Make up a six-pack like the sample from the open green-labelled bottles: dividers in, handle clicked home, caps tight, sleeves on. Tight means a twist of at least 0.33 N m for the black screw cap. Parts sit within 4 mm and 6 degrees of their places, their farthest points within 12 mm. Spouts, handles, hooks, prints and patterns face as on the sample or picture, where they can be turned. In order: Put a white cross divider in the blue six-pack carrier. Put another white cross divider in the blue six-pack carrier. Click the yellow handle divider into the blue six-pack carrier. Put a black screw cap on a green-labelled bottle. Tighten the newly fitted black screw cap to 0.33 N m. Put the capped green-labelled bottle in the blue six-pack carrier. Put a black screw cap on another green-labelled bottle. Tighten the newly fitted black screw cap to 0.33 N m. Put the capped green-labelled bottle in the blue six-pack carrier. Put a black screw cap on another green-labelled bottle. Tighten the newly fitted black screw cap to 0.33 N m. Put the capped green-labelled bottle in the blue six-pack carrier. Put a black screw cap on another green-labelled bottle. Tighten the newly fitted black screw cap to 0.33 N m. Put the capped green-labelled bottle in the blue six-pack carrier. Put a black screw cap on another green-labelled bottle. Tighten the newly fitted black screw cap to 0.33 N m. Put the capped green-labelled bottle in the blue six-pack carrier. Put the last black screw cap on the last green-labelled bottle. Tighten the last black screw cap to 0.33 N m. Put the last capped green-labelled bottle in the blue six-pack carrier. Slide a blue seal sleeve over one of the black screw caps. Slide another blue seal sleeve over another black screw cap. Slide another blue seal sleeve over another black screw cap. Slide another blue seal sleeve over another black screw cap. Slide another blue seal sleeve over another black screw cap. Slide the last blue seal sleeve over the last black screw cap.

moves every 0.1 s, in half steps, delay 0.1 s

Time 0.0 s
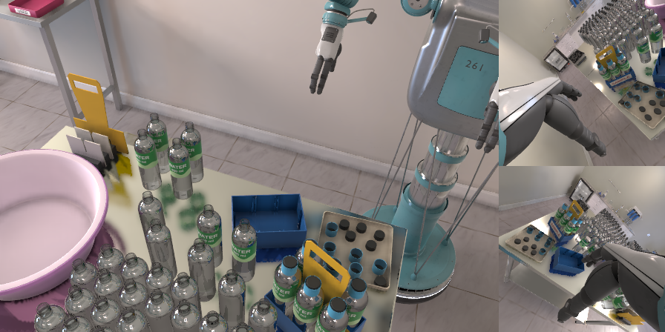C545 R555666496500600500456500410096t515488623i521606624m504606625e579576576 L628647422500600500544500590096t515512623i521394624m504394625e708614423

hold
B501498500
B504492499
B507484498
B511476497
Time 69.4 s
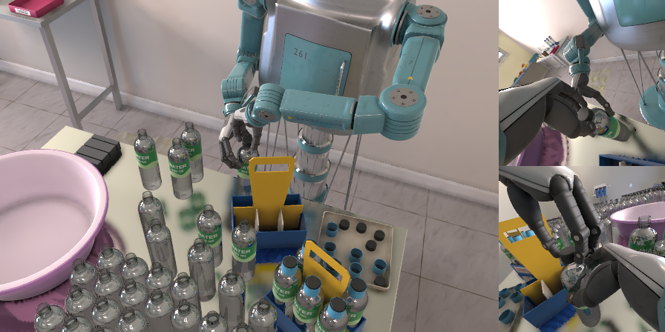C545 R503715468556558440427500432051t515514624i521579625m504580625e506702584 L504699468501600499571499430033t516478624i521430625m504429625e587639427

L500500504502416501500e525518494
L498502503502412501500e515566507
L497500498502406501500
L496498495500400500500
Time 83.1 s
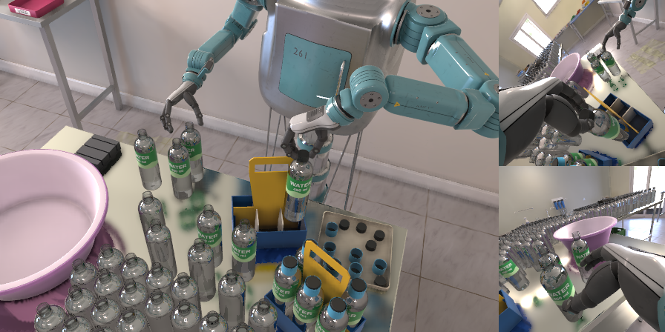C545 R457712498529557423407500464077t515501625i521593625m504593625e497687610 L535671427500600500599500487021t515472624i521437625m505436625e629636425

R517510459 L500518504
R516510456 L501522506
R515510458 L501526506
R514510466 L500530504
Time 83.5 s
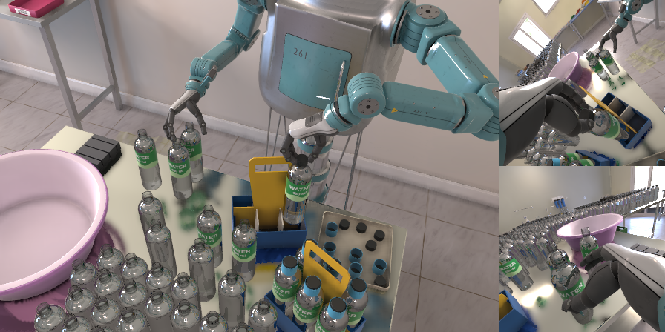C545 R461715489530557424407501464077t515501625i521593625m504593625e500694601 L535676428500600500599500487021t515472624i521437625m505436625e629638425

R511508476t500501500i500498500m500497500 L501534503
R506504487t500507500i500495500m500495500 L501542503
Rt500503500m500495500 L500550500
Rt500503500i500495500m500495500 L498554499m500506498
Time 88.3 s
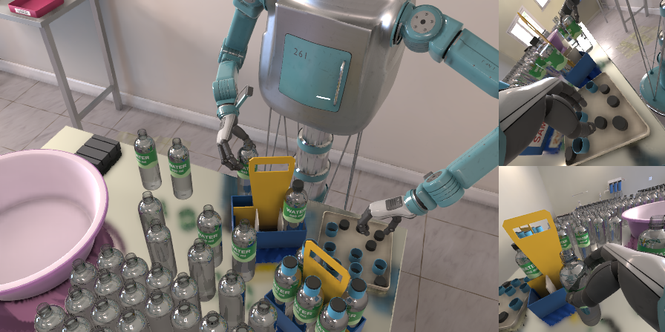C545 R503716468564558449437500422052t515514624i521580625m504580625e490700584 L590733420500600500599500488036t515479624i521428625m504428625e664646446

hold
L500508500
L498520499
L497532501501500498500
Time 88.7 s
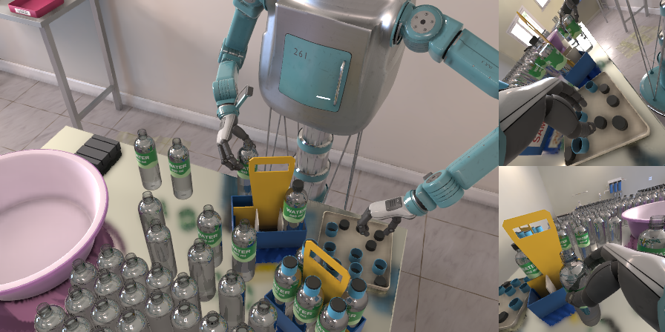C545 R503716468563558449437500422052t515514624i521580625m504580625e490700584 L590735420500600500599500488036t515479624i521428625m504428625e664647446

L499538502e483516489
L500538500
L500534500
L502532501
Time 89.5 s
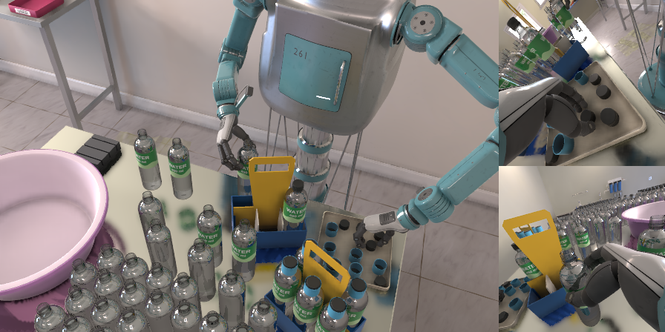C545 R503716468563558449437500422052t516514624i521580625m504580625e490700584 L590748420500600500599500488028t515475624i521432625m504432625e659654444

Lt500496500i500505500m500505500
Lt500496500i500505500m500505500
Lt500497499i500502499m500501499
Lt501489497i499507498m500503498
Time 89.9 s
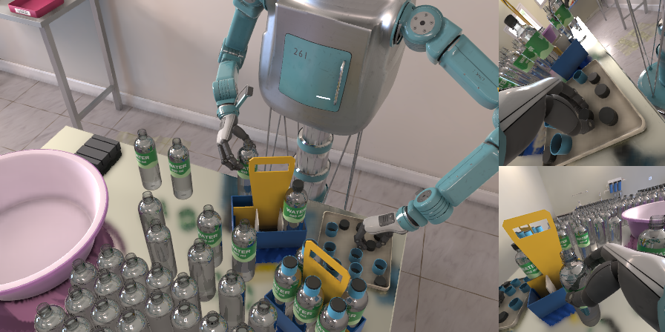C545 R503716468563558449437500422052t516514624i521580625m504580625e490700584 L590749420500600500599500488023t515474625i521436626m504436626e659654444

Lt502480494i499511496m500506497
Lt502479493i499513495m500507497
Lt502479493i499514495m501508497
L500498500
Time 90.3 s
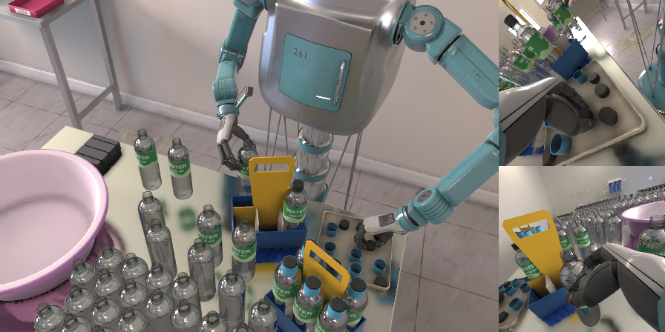C545 R503716468563558449437500422052t516514624i521580625m504580625e490700584 L590749420500600500599500488020t516471624i521436625m504436625e659654444

L500488500t501480494
L499472502i500514496
L491452506502496501500
L483436513503492499500
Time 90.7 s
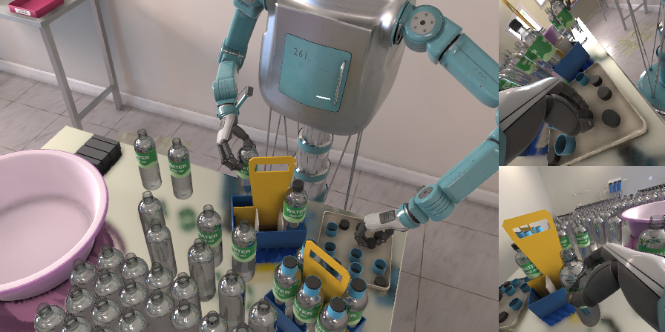C545 R503716468563558449437500422052t516514624i521580625m504580625e490700584 L589743421500600500599500490020t515471624i521437625m504436625e661651444

L463432529504486498500
L444434543505480496500
L433434550507476497500
L430434550508474498500
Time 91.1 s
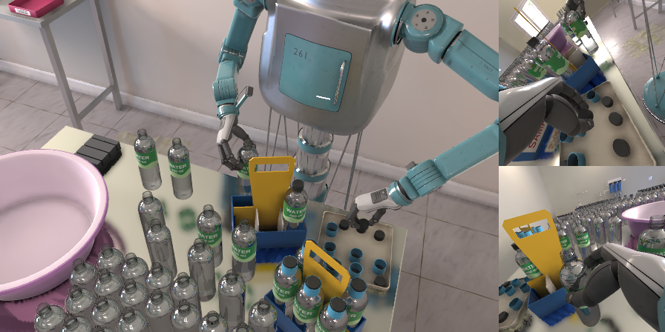C545 R503716468563558449437500422052t516514624i521580625m504580625e490700584 L579729429502600503600498502020t515472624i522437625m504436625e662646444

L430438550508472498500
Rt501523496m500492499 L428440549507472497500
L425440547508472495500
L423442546508472495500e441522462
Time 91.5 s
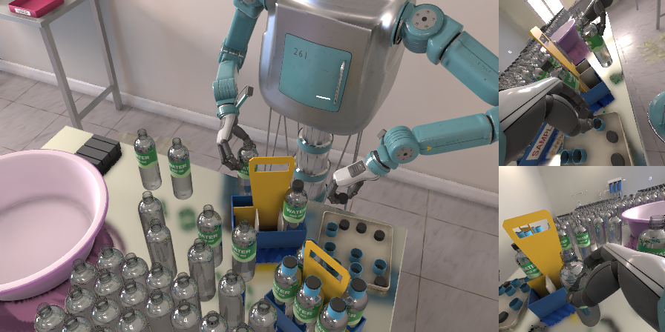C545 R503716468563558449437500422052t516514624i521580625m504580625e490700584 L564716439504600509598494521020t515472624i522437625m504436625e656649440

L422444545507472497500
L420446544507472497500
L418446543508472495500
L418448543508472495500
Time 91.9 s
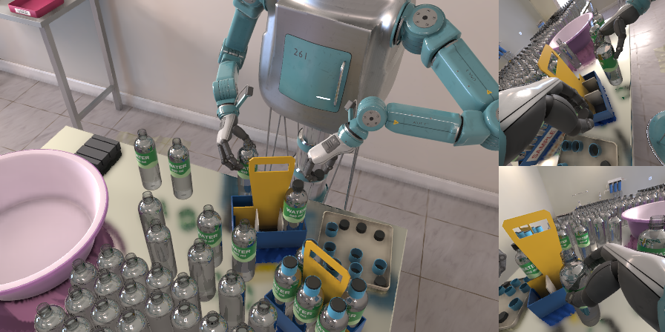C545 R503716468563558449437500422052t515514624i521580625m504580625e490700584 L547704449504599515591490540020t515472624i522437625m504436625e638655431

L417450542508470495500t503479493
L415454541508470495500
L411460538508470495500e365500492
L406468535507470497500e367496503
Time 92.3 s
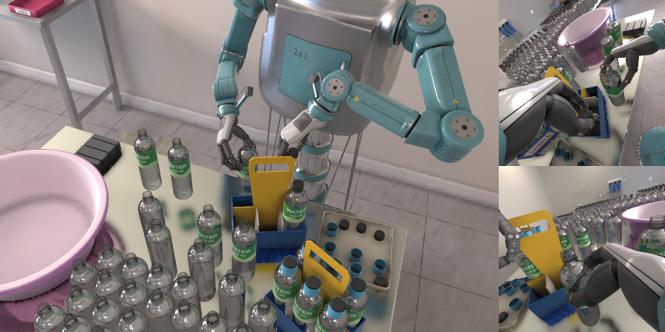C545 R503716468563558449437500422052t515514624i521580625m504580625e490700584 L529694458504598521580484558020t516471624i522437625m504436625e610657427

L401476532507468497500e369496516
L404482529508468495500e378496527
L414488523507472497500e400496531
L432494518504478498500e422494529
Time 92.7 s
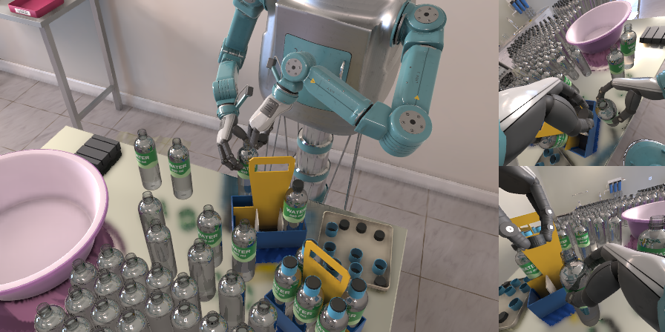C545 R503716468563558449437500422052t515514624i521580625m504580625e490700584 L508690464502596527564479574020t516471624i522437625m504436625e585656432

L460508510503488499500
L483516504502496501500
L497514501
hold
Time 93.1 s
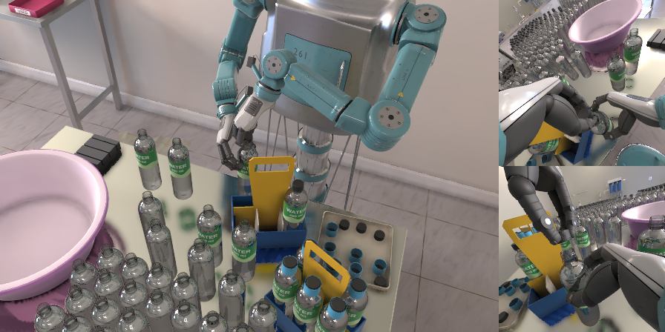C545 R503716468563558449437500422052t515514624i521580625m504580625e490700584 L503692465500596528560477577020t516471624i522437625m504436625e580657435

L500502500
hold
L500500500500498500500
hold
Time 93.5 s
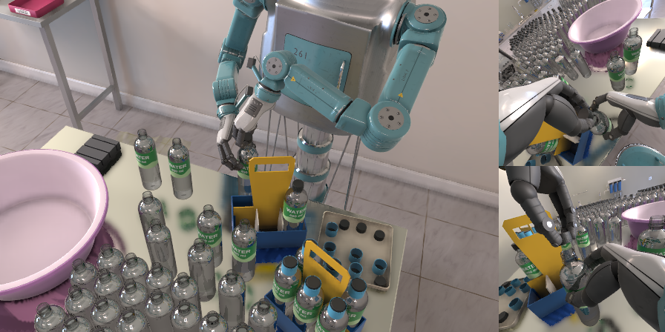C545 R503716468563558449437500422052t515514624i521580625m504580625e490700584 L503692465500596528559477577020t516471624i522437625m504436625e580657435

hold
hold
L500502500
L499508502498502499500
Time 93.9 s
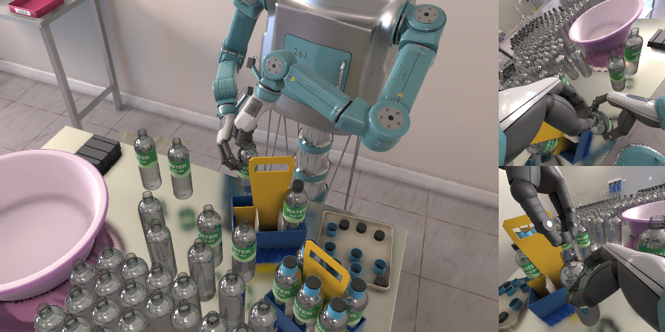C545 R503716468563558449437500422052t515514624i521580625m504580625e490700584 L503692465500596528559477577020t516471624i522437625m504436625e580657435

L499512502
L499512502
L501510503
L501506506
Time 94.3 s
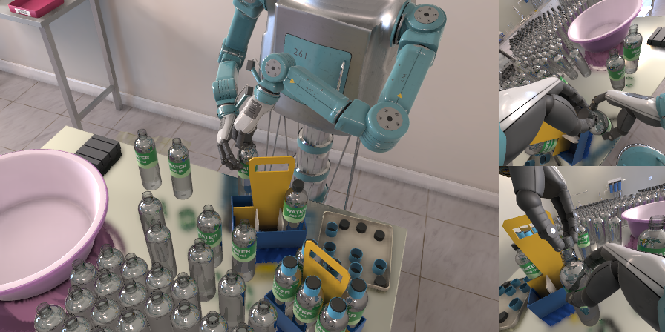C545 R503716468563558449437500422052t515514624i521580625m504580625e490700584 L503695466501596527560478577020t516471624i522437625m504436625e580658435

L501504510
L500504512491500499500
Rt500523496 L500504512477500499500
L500504512467500500500
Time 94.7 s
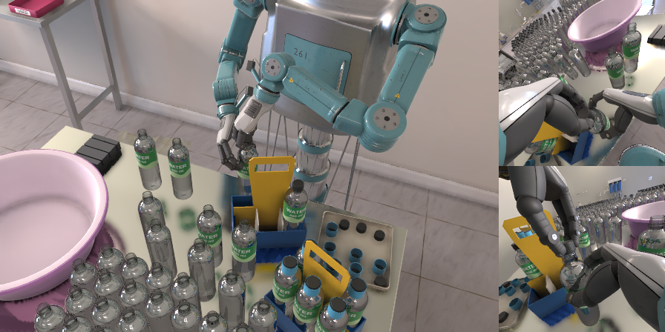C545 R503716468563558449437500422052t515514624i521580625m504580625e490700584 L503696467501598520560484579020t516471624i522437625m504436625e577658436

L499506509464500501500
L500508504471500501500
L500508500485500502500
L500508500
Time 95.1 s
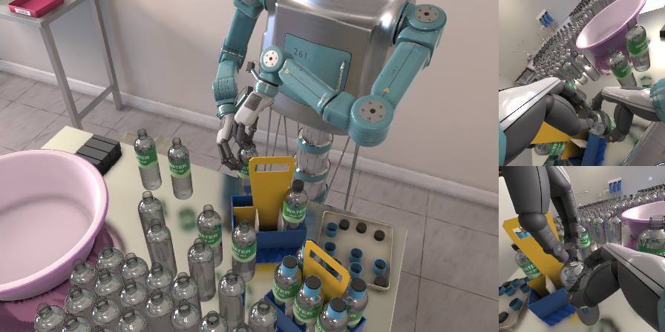C545 R503716468563558449437500422052t515514624i521580625m504580625e490700584 L503697468500600500560500580020t516471624i522437625m504436625e572657439

L500508500500500500500
L500506500
hold
Lm500507498
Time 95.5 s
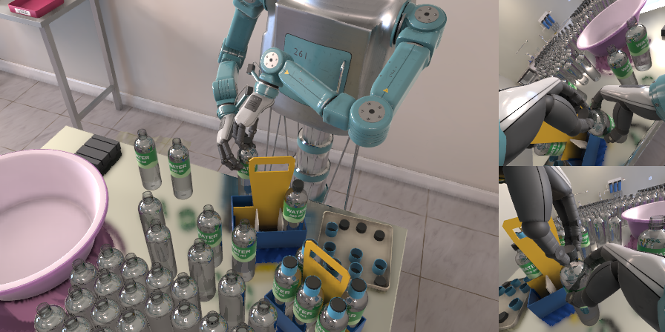C545 R503716468564558449437500422052t515514624i521580625m504580625e490700584 L503698468500600500560500580020t516471624i522437625m504436625e572657439

hold
hold
Rt502528494i500482497m501490498 L500502500501540498500t503475491i498517494m501508498e528482475
Rt502529494i500481497m501489498 L502502501501580498500t503473490i498517493m501509497
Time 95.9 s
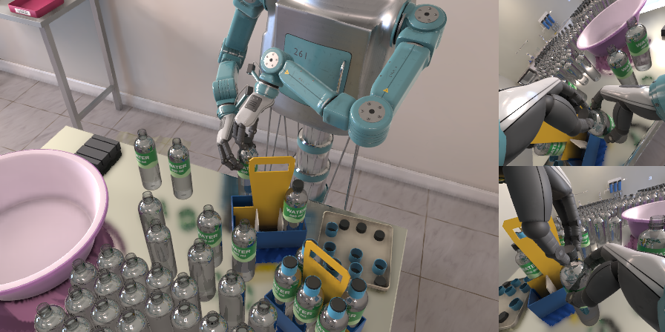C545 R503715468564558449437500422051t515514624i521580625m504580625e490700584 L503698468500600500568500574019t516471624i521437625m504436625e574656437

L504502500500598500500
Ri499481497 L504502500500600500500
Rt501530493 L503502499500600500500t502473490e559464467
L503502499502598501500
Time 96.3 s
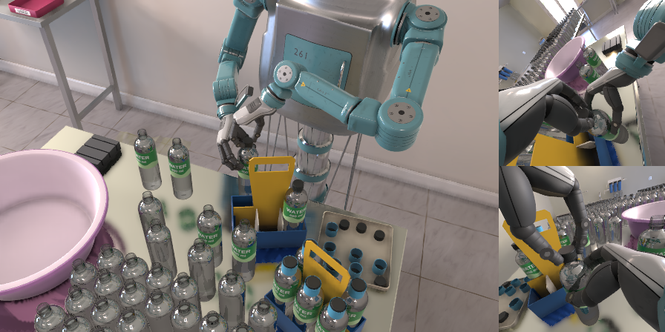C545 R503716468563558449437500422051t515514624i521579625m504580625e490700584 L504698468501600499599499512019t516471624i520437625m504436625e587650429

L503502499502594501500
L501502498502590501500e503466492
L499502497502588501500
L499502497502586501500
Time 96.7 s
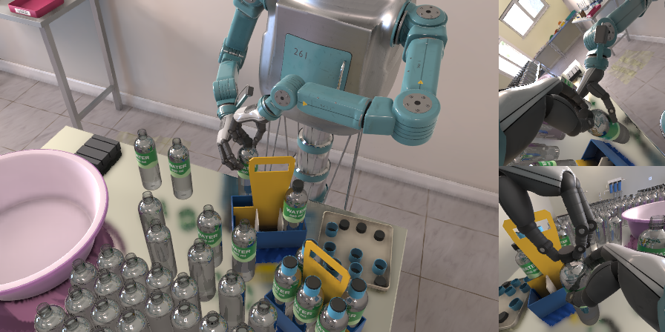C545 R503716468563558448437500423051t515514624i521580625m504580626e490700584 L504698468500600499586499448019t516471624i520437625m504436625e589643427

L501502498500588500500
L501502498500594500500
L501502498500598500500
L499502497500600500500t500474490
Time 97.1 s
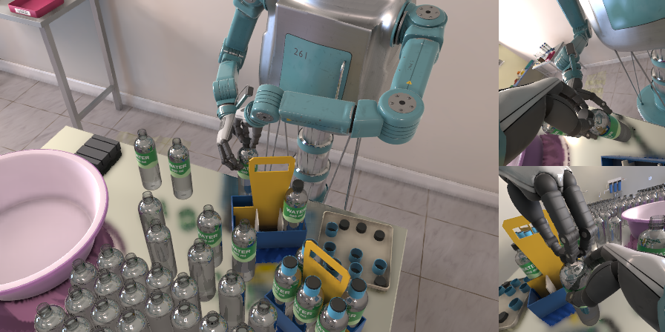C545 R503716468563558449437500423051t515514624i521580625m504580626e490700584 L504698467500600499535499406019t516471624i520437625m504436625e579646431

L498504499501600498500e413496551
L498504499501600498500e409480558
L500502500500582500500t500485496i500510497m500505498
L500502500500544500500t500499500i500501500m500501500
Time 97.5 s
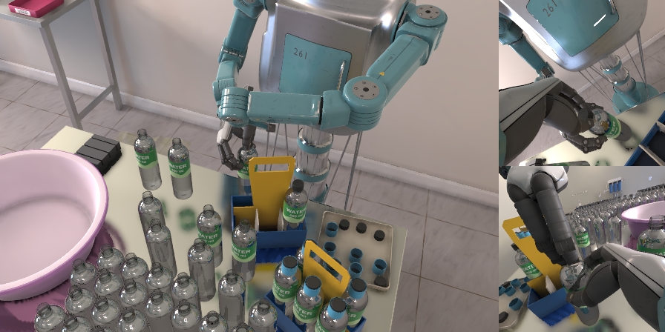C545 R503716468563558449437500423051t515514624i521580625m504580626e490700584 L504698467499600500469500405020t516471624i521437625m504436625e563644442

Lt500501500i500499500m500499500
R500500500 Lt500501500i499498500m500498500
L498502499500502500500t500501500i500498500m500498500
Lt500502500i500498500m500497500
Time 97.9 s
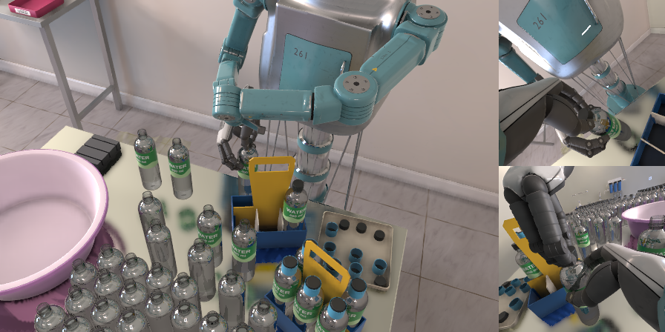C545 R503716468563558449437500422051t515514624i521580625m504580626e490700584 L504698467500600500463500407024t516473624i520434625m504434626e561644443

L500502500500480500500t500505500i500495500m501495500
L502502501498438499500t499504500i500495500e553504458
L502500501500406500500t499502500i500497500m500498500
L502498501502394501500
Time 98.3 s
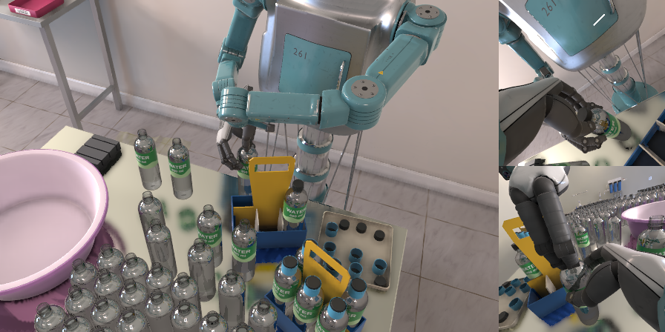C545 R503716468564558449437500422051t515514624i521580625m504580626e490700584 L504699467500600499500499400033t516477624i521429625m504429626e570645436

L499498502502394501500e589492450
L498498503502396501500
Rt503529494m500489497 L498498503502400501500
L499498502502408501500
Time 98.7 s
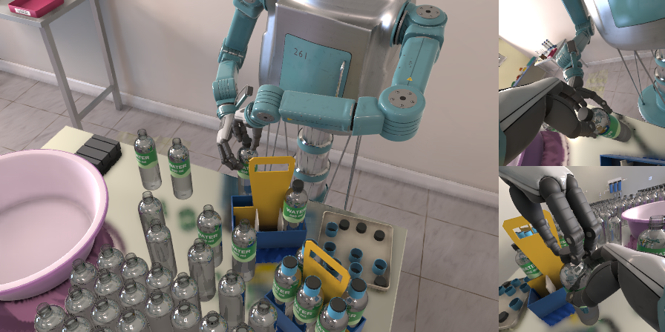C545 R503716468564558449437500422051t515514624i521580625m504580626e490700584 L504699467500600499569499427033t515477624i521429625m504429626e586641428

L499500502502416501500e531496489
L499500502502416501500e518522497
L499500502500414500500
L497498501500410500500
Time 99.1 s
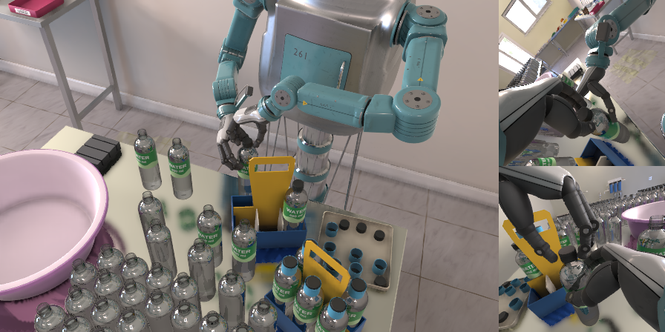C545 R503716468563558449437500422051t516514625i521580625m504580625e490700584 L504699468501600499598499480033t515477624i521429625m504429626e590643426

L496500500502404501500
L495498497501396503500
L497498498499392502500
L498500499498404499500
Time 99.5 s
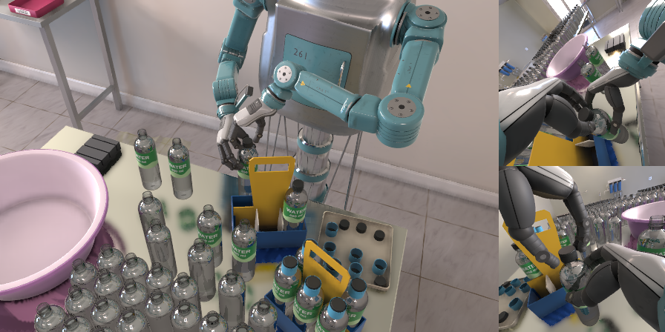C545 R503716468563558449437500422051t516514625i521580625m504580625e490700584 L503698467500600500586500551033t515477624i521429625m504429626e581650432

L500500500498444499500
L500500500498480499500
hold
L500502500500500500500
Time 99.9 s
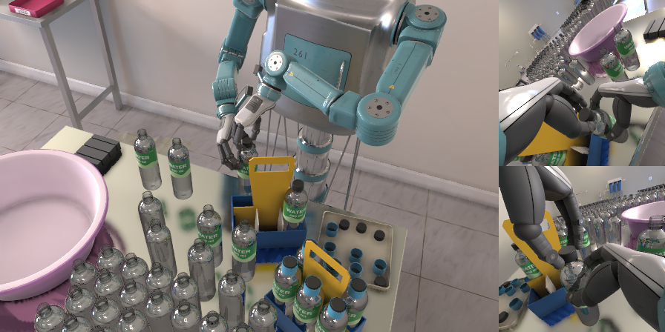C545 R503716468563558449437500422051t516514625i521580625m504580625e490700584 L503698468500600500570500571033t515477624i521429625m504429626e575653435

hold
hold
hold
hold
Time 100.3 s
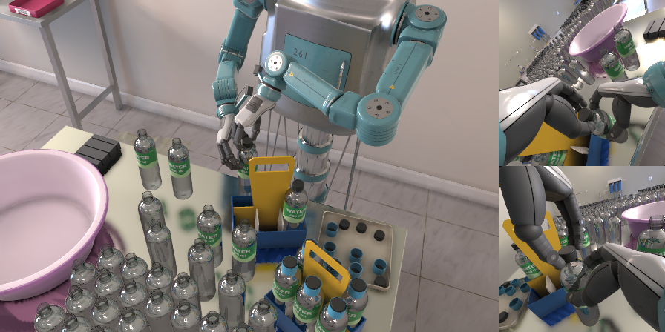C545 R503716468563558449437500422051t516514625i521580625m504580625e490700584 L503698468500600500571500571033t515477624i521429625m504429626e575653435

Lt500499500i500501500m500502500
Lt500495500i500505500m500506500
Rt501529493
Lt500496500i500505500m500506500
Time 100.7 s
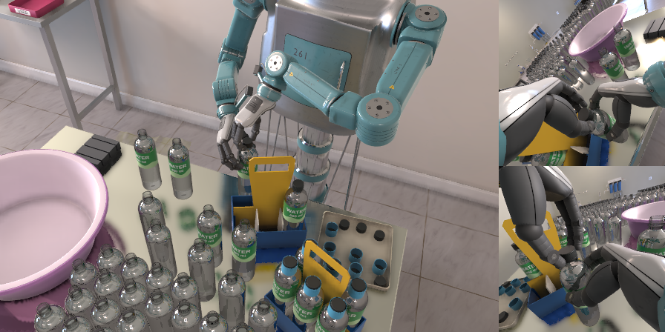C545 R503716468563558449437500422051t516514624i521580625m504580625e490700584 L503698468500600500571500571025t515474624i521433625m504434626e575653435

Lt500501500i500505500m500506500
Li500502500m500501499
L502500501t501489497i500505498m500503498
L502500501500506500500t502477493i500511496m501506497
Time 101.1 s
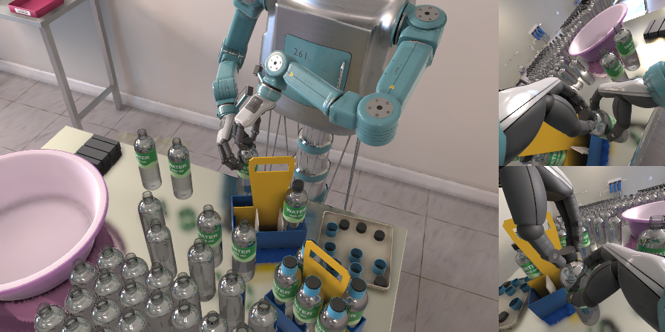C545 R503716468563558449437500422051t515514624i521579625m504580625e490700584 L503698468500600500571500571023t516474624i521436625m504436625e575653435

L502500501500538500500t502471490i500516494m501509496e527482479
L500498500500572500500t502476492i499515495
L503500499501590498500t501481494i499512496m500508497
L503500499500594500500t501478493i499514495
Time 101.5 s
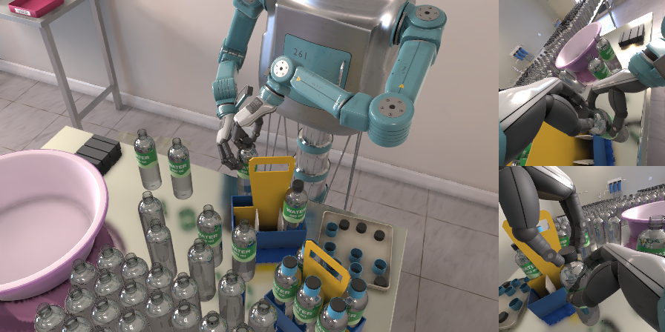C545 R503716468563558449437500422051t515514624i521579625m504580625e490700584 L504699468501600500594499535020t516471624i521436625m504436625e584649430

L500500500500594500500t501476491i499516494m500509496e547464475
L500500500500594500500t502474491i499517494m501510496
L501500498503590499500e512456489
L499500497502584501500
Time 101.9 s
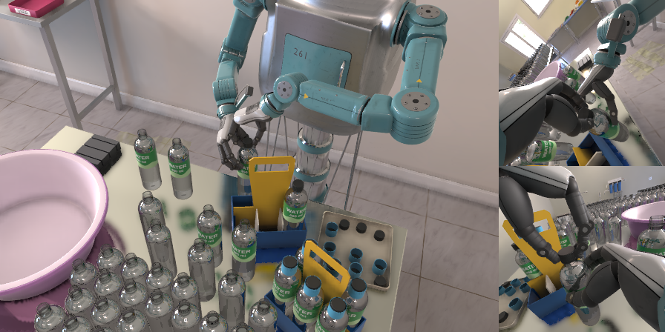C545 R503716468563558448437500422051t515514624i521579625m504580625e490700584 L504699468501600499595499469020t516471624i521436625m504436625e590641426

L498500496500582500500
L498500499500584500500
L499498502502578501500
L499498502502566501500
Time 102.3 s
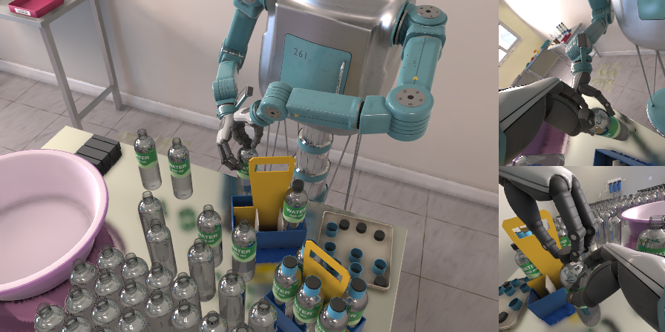C545 R503716468563558449437500423051t515514624i521579625m504580625e490700584 L504699467500600500562500422019t519471624i521436625m504437625e585643428

L499498502500556500500t497474490m500508497
L500498500499552502500
L502498501499550502500t493475490m500506497e462500519
L502500501500550500500
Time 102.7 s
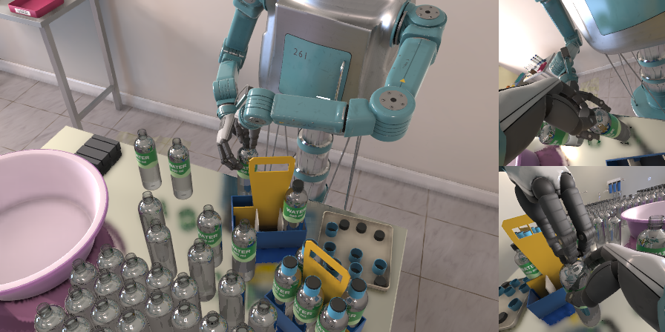C545 R503716468563558448436500423051t516514624i521579625m504579625e491700584 L504699467500600500529500404018t523470624i520435625m503439625e577645432

L499498502498550499500t491476491i500519493m501506497
L499498502498552499500
L500498500500552500500t488477491
L502500501500552500500t486477491
